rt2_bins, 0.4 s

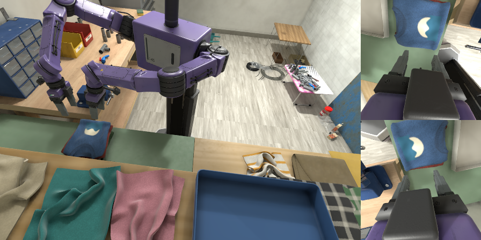R 514 -270 1018, 9 14 -99, 90 41 14, 64. L 455 -145 1018, 18 -7 -98, -90 -41 -14, 62. Base. Camera 794 460 1686, -58 -29 -76, -51 86 6

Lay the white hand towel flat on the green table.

0 118 160 149 116 128 109 111 136 178 149 141 137 87 112 128 128 128
